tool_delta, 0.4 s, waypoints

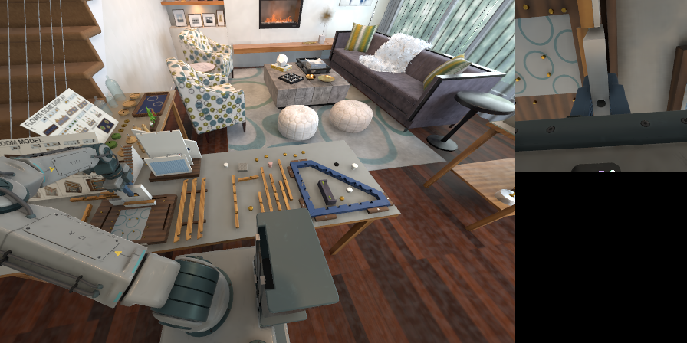R -558 631 437, 0 100 0, -11 0 99, 16. Base. Head -97 49. Camera 739, 0 75 66, 100 0 0

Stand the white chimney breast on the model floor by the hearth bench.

R499500503500500500484 B500500500 E500500
